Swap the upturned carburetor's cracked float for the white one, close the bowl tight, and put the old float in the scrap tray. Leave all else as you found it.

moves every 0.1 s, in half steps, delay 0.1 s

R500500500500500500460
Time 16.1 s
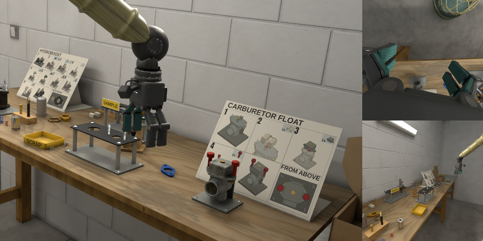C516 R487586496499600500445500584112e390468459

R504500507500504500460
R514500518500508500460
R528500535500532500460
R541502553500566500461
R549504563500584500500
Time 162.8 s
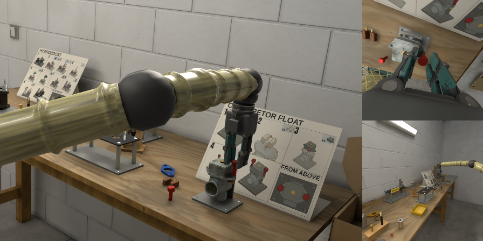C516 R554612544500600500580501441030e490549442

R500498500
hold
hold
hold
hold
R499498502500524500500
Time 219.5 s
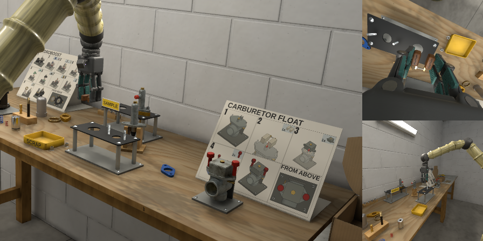C516 R422594632500600499415500552047e434496519

R500498500502500501500 B500500561
B500500553
B500500542
R502500499 B500500531
B500500519
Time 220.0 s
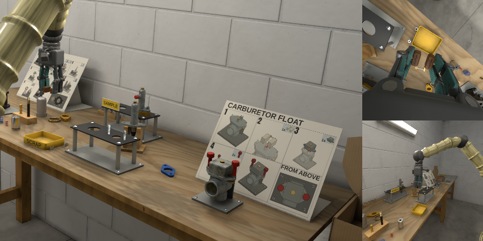C516 R384594650500600500405500532047e420496542

R503500497
R503498497
R502498499
R500500500500502500500
hold
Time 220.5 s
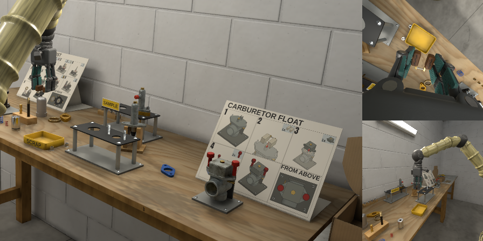C516 R379594651500600500404500529047e418496545

hold
R501500498
R501510496500502500500
R502526494500504500500
R503548490500508500500
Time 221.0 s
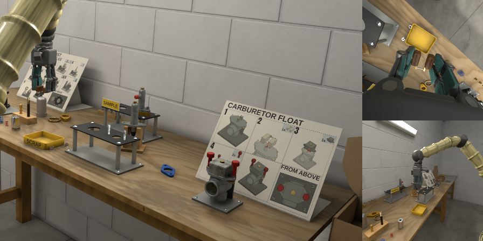C516 R379596651500600500405500531048e418496545

R506568485500512500500
R506582485500516500500e500512515
R504588487500518500500e499518520
R505592489500518500500
R503590490500516500500
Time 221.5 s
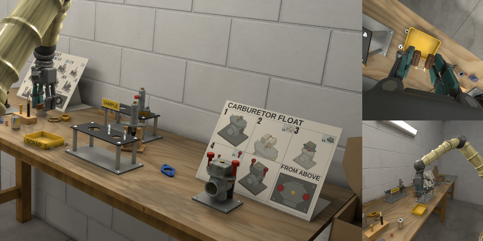C516 R380614647500600500409500542048e417499548

R502578494500514500500
R501564496500510500500
R501544498502506501500
R498524499502502501500e503510511
R498512499
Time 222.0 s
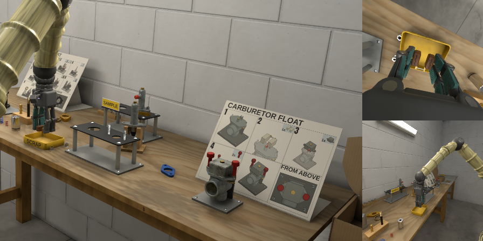C516 R381634646500600500415500553047e414504555

R500508500
hold
hold
hold
R499508502
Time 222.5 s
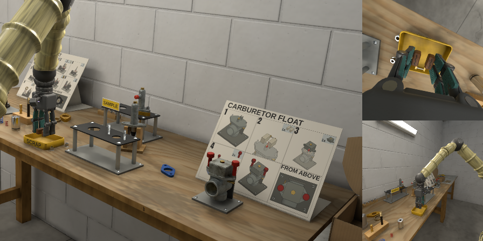C516 R381636646500600500415500552047e414505556

R499520504
R499530502
R500534500
R500530500500498500500
R500520500
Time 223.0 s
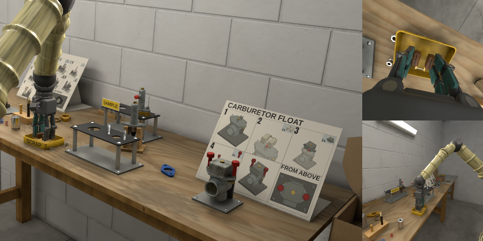C516 R381642646500600500415500552047e414508559

R500510500
R498506499
hold
R500500500500500500511
hold
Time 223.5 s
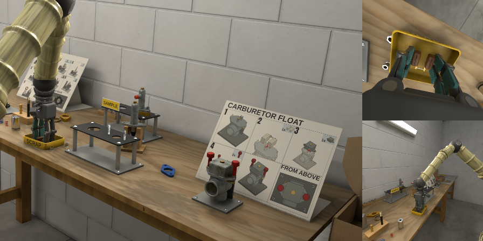C516 R381645646500600500414500552048e413509561

hold
hold
hold
hold
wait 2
R500488500
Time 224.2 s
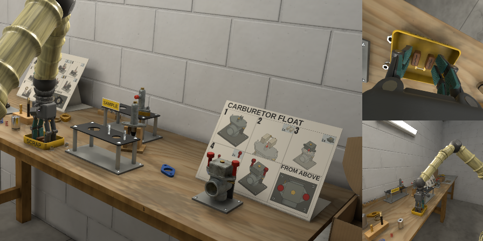C516 R381645646500600500414500552059e413509561

R500472500
R499452498e506480477
R496436493500500500521e507472469
R486426482e500460461
R476420468e494452453
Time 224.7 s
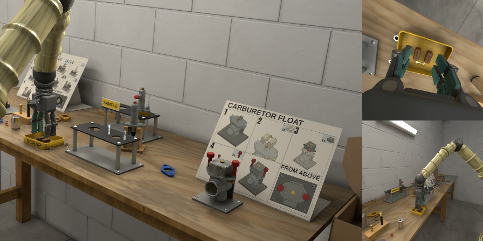C516 R381636646500600500414500552059e414505556

R468420460e492452448
R468422458e492454448
R471428461e492458452
R476438468e493466459
R481458478e495480472
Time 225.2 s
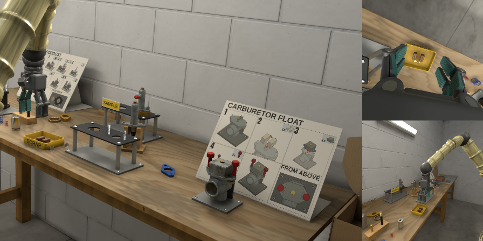C516 R373614636500600501414499552080e412492542

R489476487e498490485
R495490495e500496494
hold
hold
hold
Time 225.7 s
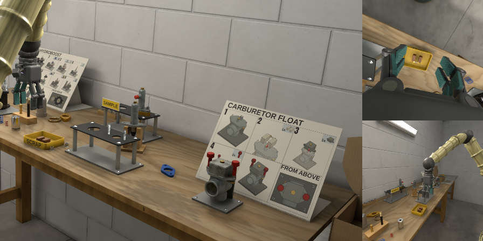C516 R370608632500600500414500552080e411488537

hold
hold
hold
hold
hold
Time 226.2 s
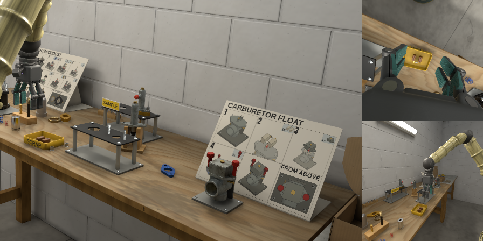C516 R370608632500600500414500552080e411489537

hold
hold
hold
hold
hold
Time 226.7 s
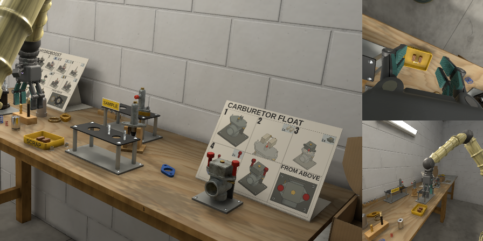C516 R370608632500600500414500552080e411489537

done
